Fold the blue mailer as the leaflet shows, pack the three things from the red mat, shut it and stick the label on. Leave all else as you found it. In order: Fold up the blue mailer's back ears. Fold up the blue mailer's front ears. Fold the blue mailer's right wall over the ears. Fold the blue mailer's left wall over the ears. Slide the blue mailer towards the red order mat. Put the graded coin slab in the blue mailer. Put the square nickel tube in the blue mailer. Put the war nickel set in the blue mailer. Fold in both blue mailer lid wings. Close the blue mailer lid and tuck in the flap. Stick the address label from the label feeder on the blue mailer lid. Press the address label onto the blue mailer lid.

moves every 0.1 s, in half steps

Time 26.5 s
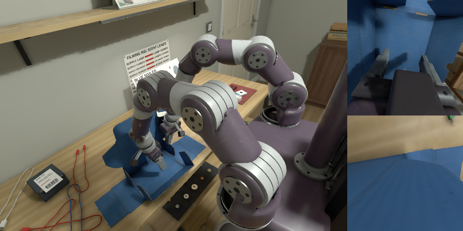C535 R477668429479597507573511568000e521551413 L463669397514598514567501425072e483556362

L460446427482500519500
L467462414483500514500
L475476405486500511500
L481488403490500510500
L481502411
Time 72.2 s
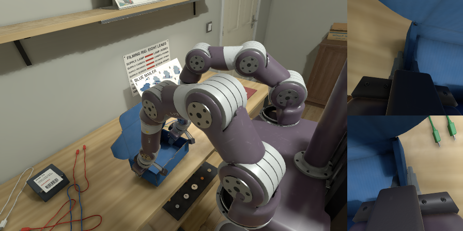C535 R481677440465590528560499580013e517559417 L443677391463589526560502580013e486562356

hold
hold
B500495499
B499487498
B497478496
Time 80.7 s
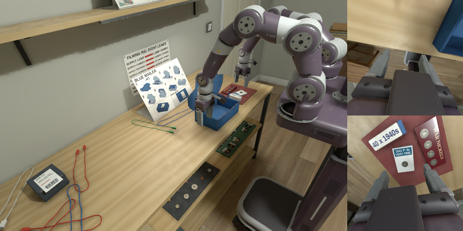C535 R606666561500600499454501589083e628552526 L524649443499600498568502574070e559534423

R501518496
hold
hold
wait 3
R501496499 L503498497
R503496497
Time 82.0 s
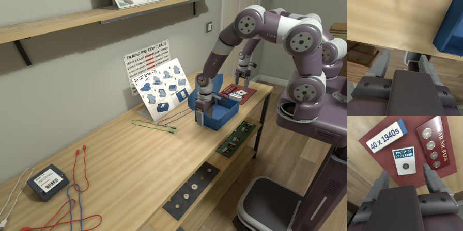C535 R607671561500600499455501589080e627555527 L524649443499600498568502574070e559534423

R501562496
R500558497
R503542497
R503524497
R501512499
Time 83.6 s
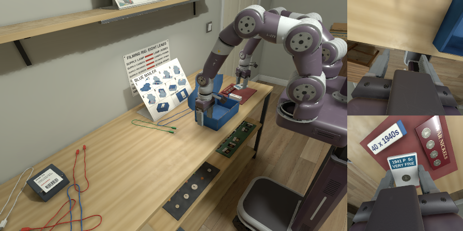C535 R606666560499600501459499591058e627553526 L524649443499600498568502574070e559534423

R483420466499532499500
R471448446499552499500
R467472437497562500500
R468484435497564500500
R468490435497564500500
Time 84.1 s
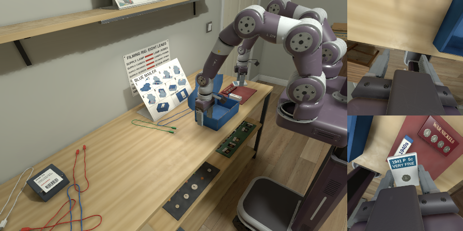C535 R598656545500600501508499600058e624541516 L524649443499600498567502574070e559534423

R467492434499564501500
R463492432499564501500
R457492430499562501500
R443496421497558500500
R429498416497548500500
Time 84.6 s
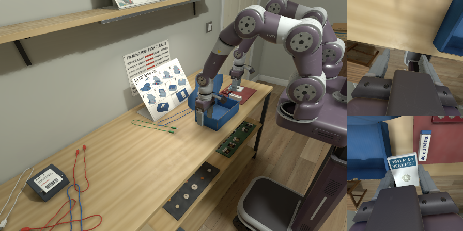C535 R585654527501600500561499580058e616538505 L524649443499600498567502574070e559534423

R416502417499530501500
R410506423499512501500
R405508426 L501498499
R405510426
R408508429
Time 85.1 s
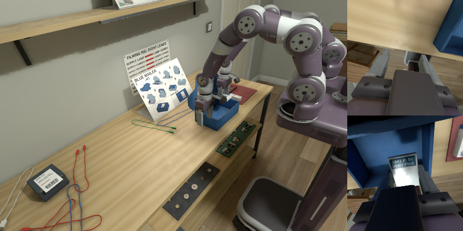C535 R560657507501600500568499574058e603545491 L524649443499600498568502574070e559534423

R413508431
R422508440
R433506448
R452504461
R467502471
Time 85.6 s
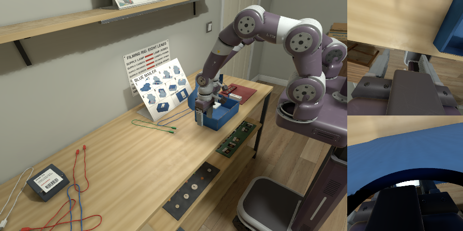C535 R542658493501600500568499574058e594555482 L524649443499600498568502574070e559534423

R481500485
hold
hold
hold
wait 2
R504498501
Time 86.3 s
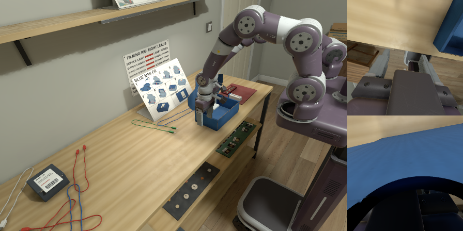C535 R541659492500600500568500574058e593557480 L524649443499600498568502574070e559534423

hold
hold
hold
R501516501500502500500
R500536503
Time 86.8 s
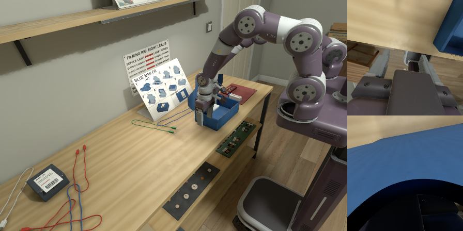C535 R541661493501600500568499573058e592558481 L524649442499600498568502574070e559534423

R500554503
R500566503
R501568501
R503562500
R503550500
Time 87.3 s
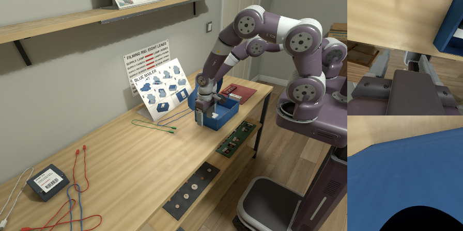C535 R540679493501600500568499573058e589572482 L524649443499600498568502574070e559534423

R503538500
R503528500
R503520500
R503512500
R501506501
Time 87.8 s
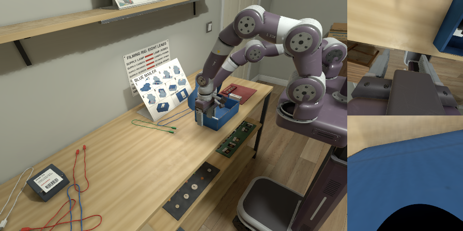C535 R540685493501600500568500573058e589579482 L524649443499600498568502574070e559534423

hold
R503502500500500500510
R504500499500500500509
hold
R503498500
R503496500
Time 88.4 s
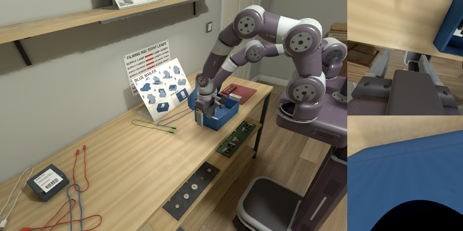C535 R540685493500600501568499573067e589580482 L524649443499600498568502574070e559534423

R503484500
R503464500
R503432500
R503406500
R506394503
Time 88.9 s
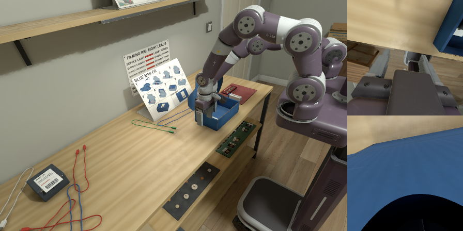C535 R540672493500600501568500573067e590568481 L524649443499600498568502574070e559534423

R514396508499500499487
R544422529 L503498500
R573450552
R590474566
R595488569
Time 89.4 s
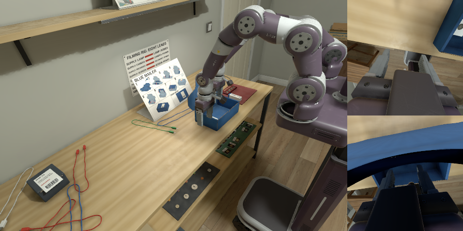C535 R553655503500600500568500573054e600547487 L524649443499600498568502574070e559534423

R597496570
R597496570
R597496570
R595498571
R590500577501502499500
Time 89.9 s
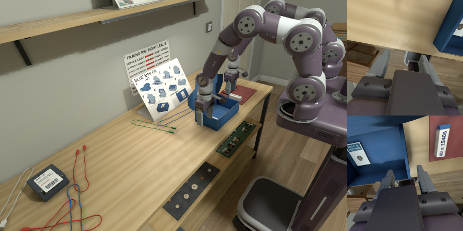C535 R579654521500600499568501573054e612539500 L524649443499600498568502574070e559534423

R577502584
R560510593501502499500
R543522593501502499500
R527538572501502499500
R516550544
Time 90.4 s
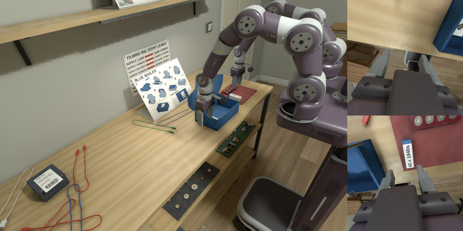C535 R593659543500600499570501572054e620545514 L524649443499600498567502574070e559534423

R507548518
R504538504
R503522500
hold
hold
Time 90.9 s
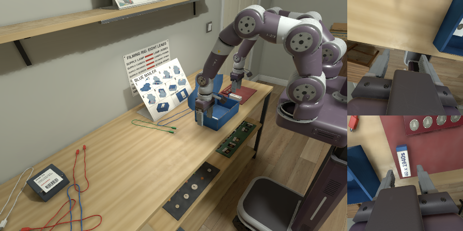C535 R594667546500600500570500572054e619552517 L524649443499600498568502574070e559534423

hold
hold
hold
R500498497
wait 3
R501524499500502500503
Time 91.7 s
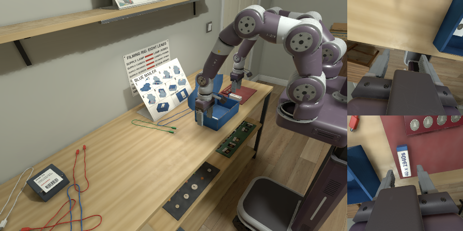C535 R593668546500600500570500572055e619552517 L524649443499600498568502574070e559534423

R499548499
R499558499
R501554499
R504540499
R501524499
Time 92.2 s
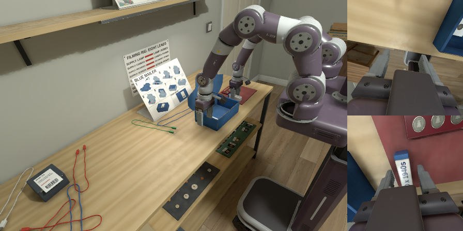C535 R593681546501600499570500571057e616563520 L524649443499600498568502574070e559534423

R501512499
R501506499
hold
hold
R501498499500500500460
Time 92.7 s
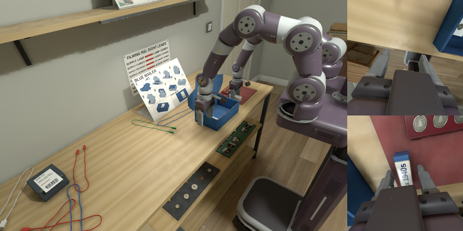C535 R593683546500600500570500571057e616565520 L524649443499600498568502574070e559534423

hold
hold
hold
R501496499
R501486499
R500472500
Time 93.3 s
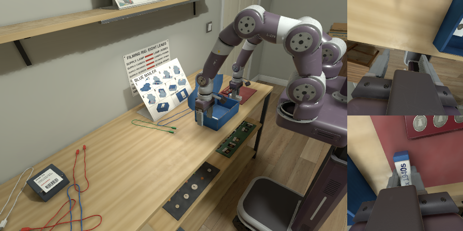C535 R593682546501600500570500571028e616564520 L524649443499600498568502574070e559534423

R500448500
R503428497
R500410497
R499404490500500500500
R490418459
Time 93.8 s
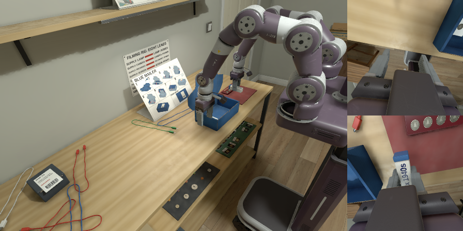C535 R593663545500600500570500571028e619548515 L524649443499600498568502574070e559534423

R478440428500498500500
R460464413499496499500
R443486413499496499500
R429502430
R420510447
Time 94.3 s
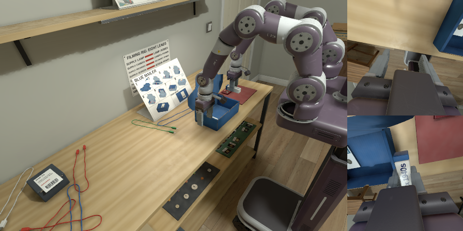C535 R581655525501600501569499573028e613541502 L524649443499600498568502574070e559534423

R425512460
R436510471
R450508479
R466506483
R482502490
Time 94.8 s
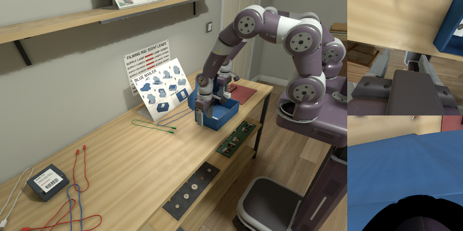C535 R565659518501600500569499573028e604548497 L524649443499600498568502574070e559534423

R494498497
hold
hold
hold
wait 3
R504524501
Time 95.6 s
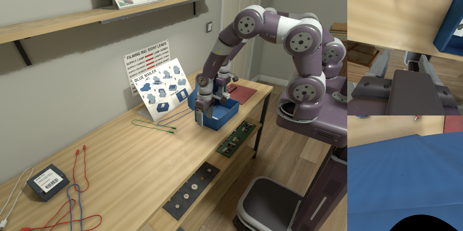C535 R563659518500600500569499573028e604549496 L524649443499600498568502574070e559534423

R504552501
R503574500
R503580500
R503572500
R503556500
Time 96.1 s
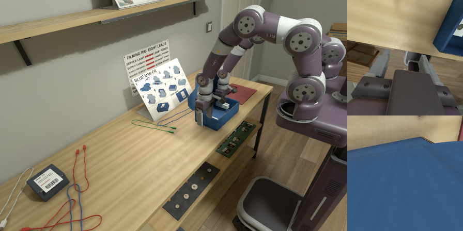C535 R564679518501600500569499573028e599563499 L524649443499600498568502574070e559534423

R501536499
R501522499
R501512499
R503506500
hold
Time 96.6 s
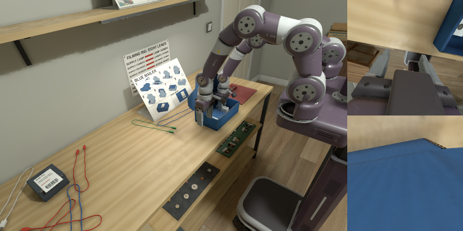C535 R564684518501600500569500573028e598569499 L524649443499600498568502574070e559534423

R503500500500500500510
R503500500500500500508
hold
hold
R501496499
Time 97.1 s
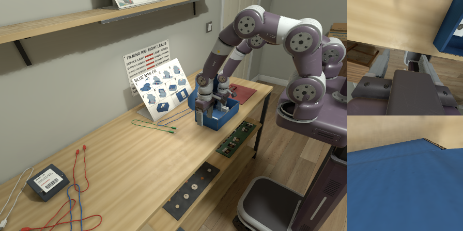C535 R564684518501600500569500573036e598569500 L524649443499600498568502574070e559534423

R501484499
R501466499
R503436500
R503410500
R509396503
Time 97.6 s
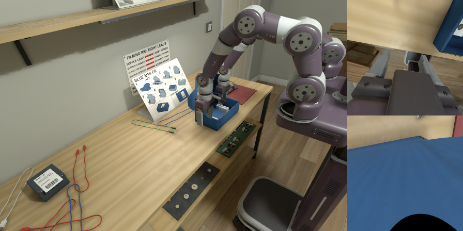C535 R564669518500600500569500573036e601558498 L524649443499600498568502574070e559534423

R521396507500500500540
R557420522500500500540
R592452537499498499526
R605476556499484499500
R601490569500468497500
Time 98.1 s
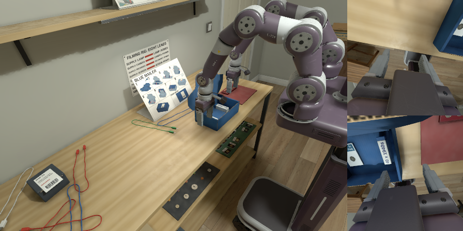C535 R583654528499600500562501578079e614540502 L524649443499600498568502574070e559534423

R581496577500452497500
R559498580501440499500
R542498580501434499500
R535500576501434499500
R527502575501434499500
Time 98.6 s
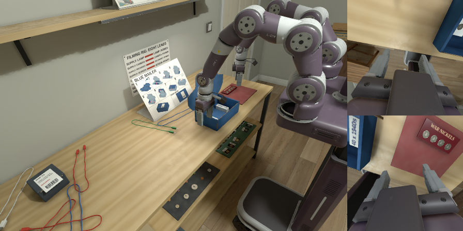C535 R596654548500600499510501600079e623541514 L524649443499600498568502574070e559534423

R522504575503432500500
R512508573503434500500
R501512574503434500500
R486520571503434500500
R476526567503436500500
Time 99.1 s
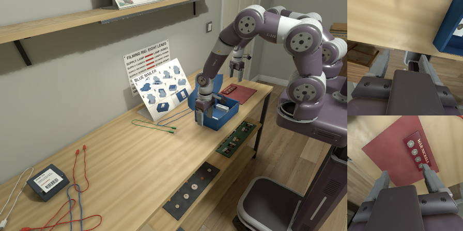C535 R596657568500600499450501587079e625552524 L524649443499600498568502574070e559534423

R475530557503444500500
R476534547503454500500
R486538528501472501500
R494538511501488501500
R500524503
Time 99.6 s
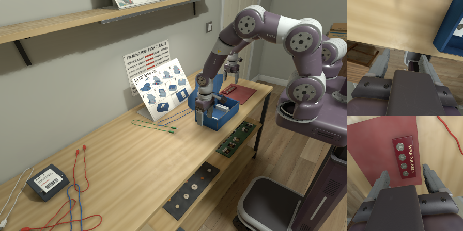C535 R592667577500600500427501569079e622568530 L524649443499600498568502574070e559534423

hold
hold
hold
hold
R503524500
R504550499500502500500
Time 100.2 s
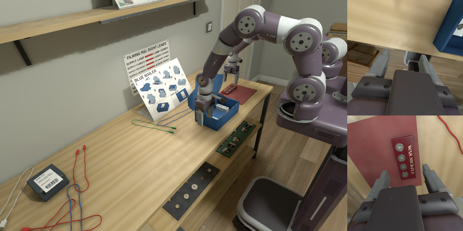C535 R592669577500600500428500569079e622571530 L524649443499600498568502574070e559534423

R504562499
R503558500
R501542499
R501526499
R500512497
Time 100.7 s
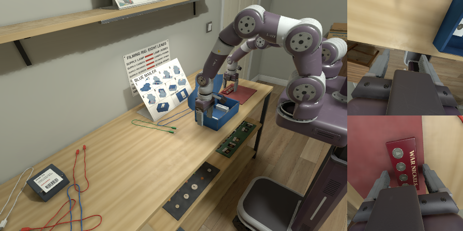C535 R592683577500600500428500570079e622583531 L524649443499600498568502574070e559534423

R503504497501500501461
R501500499
hold
hold
R501498499
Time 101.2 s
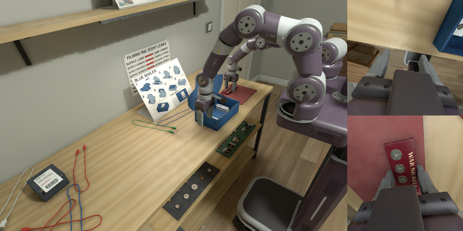C535 R592684577500600500428500570054e622583531 L524649443499600498568502574070e559534423

R501488499
R501472499
R501448499
R501428496
R507408487499504499500
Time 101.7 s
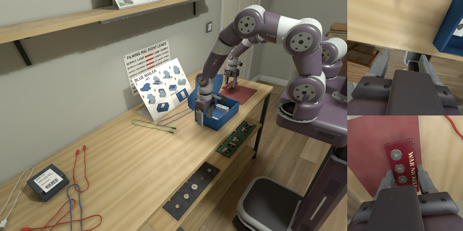C535 R592672577499600501428499570054e622574531 L524649443499600498568502574070e559534423

R514400477499512499500
R524418459499534499500
R531442440499554499500
R526464433497562500500
R518476431497564500500
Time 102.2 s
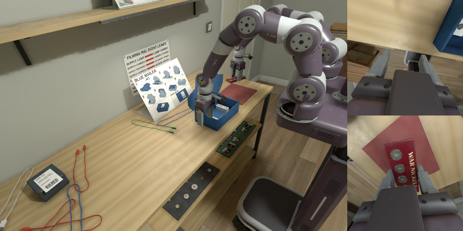C535 R598655564499600501463499593054e626550523 L524649443499600498567502574070e559534423

R507486431499564499500
R497490429499564499500
R487494428497564500500
R481496425497564500500
R475496425497564500500
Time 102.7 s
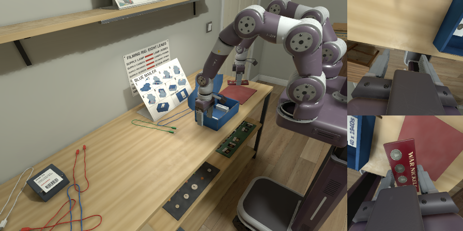C535 R595654545500600501522499598054e623541513 L524649443499600498568502574070e559534423

R471498424497564500500
R461500420499562501500
R448502413500558500500
R431506413497544500500
R417510419499526501500
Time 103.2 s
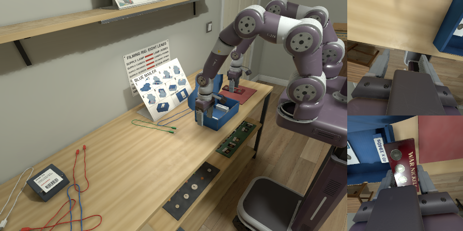C535 R581655523501600500566499575054e615540501 L524649443499600498568502574070e559534423

R410512426499512501500
R409512433
R418510441
R433510451
R450506462
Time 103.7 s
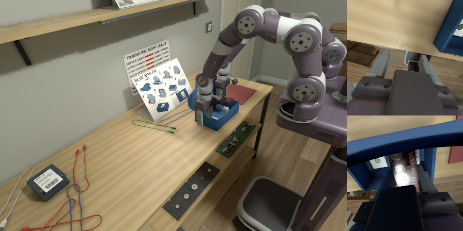C535 R559658508501600500568499573054e602548491 L524649443499600498568502574070e559534423

R464504473
R480500486
hold
R501498499
hold
R503500500 L501498501500502500460
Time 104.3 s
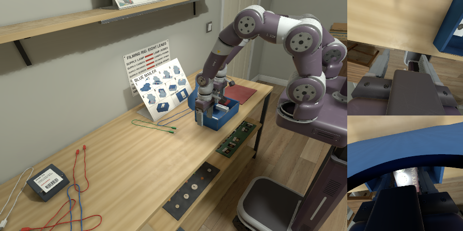C535 R555659505500600500568500573054e600551489 L524649443499600498568502574070e559534423

R503516500 L500494508500512500460
R504534499 L497492517500524500460
R504554499 L492488526500536500468
R503566500 L489484531501544501500
R503568500 L490484535501548501500
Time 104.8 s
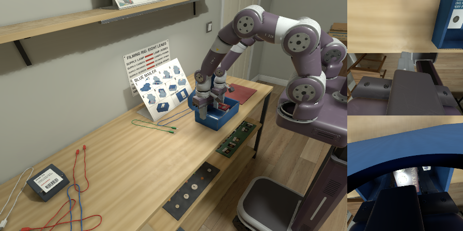C535 R556670505501600500568499573054e597559490 L522646448499600499584502554000e559534425

R503560500 L490484535500548500500
R501550499 L489484534500548500500
R501538499 L488486533501548499500
R503526500 L486484534503546500500
R503520500 L485484535503548500540
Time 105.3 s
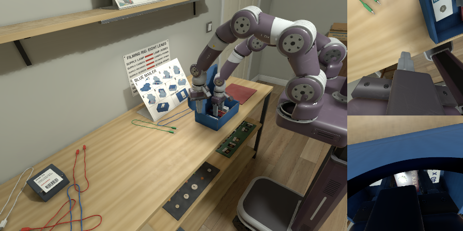C535 R556683505501600500568500573054e594570490 L518643457499600500599501511000e558536429

R503512500 L479484536503548500500
R501506499 L476486536503548500500
L472486537504548499500
R503502500500500500510 L468486536507546499500
R503502500497500500507 L463486534507546499500
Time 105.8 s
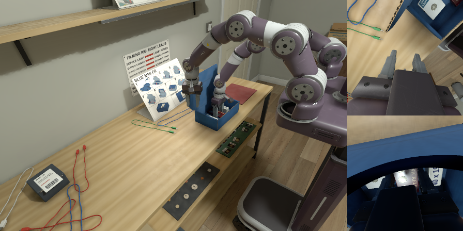C535 R555685505500600501568499573059e594572490 L510639467501600503594501466040e554539433

R503500500 L463486534507546499500
R501484499500500500500 L468486533506544500500
R501464499 L472488528506538500500
R504432499 L479490521504528499500
R503404500 L486492514503520500500
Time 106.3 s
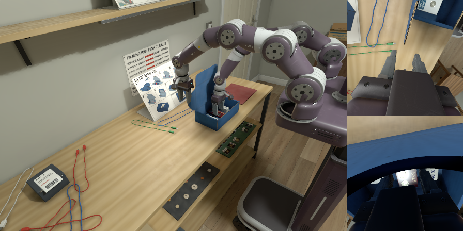C535 R555678505500600500568500573061e595565490 L501636475505600507575501434040e549546436

R504392501 L493494507501510501500
R511396508500494500460e513460498 Le492492506
R533408529499476499460 L503498500501500501500
R556424552500458500460
R570442566500446500479
